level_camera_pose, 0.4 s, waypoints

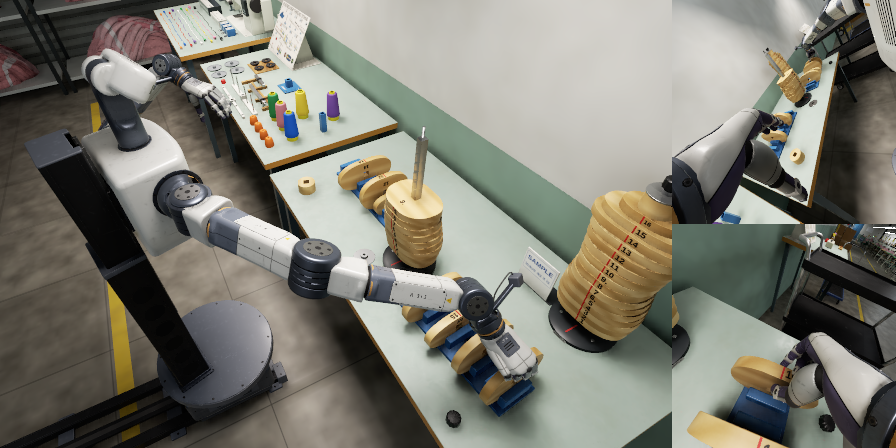R 353 863 435, 28 94 17, 51 0 -86, 16, tips 15 25 125, 15 69 126, 6 43 74, -10 40 66, -21 39 60. L -459 664 1252, 30 94 -17, -82 34 46, 96, tips 15 12 123, 21 -106 124, 4 -106 125, -13 -107 122, -28 -104 102. Base. Camera 998, -4 69 72, 100 6 0
R588716359528594517551500414016t500500500i500500500m500500500r500500500l500500500 L385666563530594483418534546096t500500500i500500500m500500500r500500500l500500500 B500500500

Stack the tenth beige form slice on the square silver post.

R588716359528594517551500414000t500509500i500492500m500500499
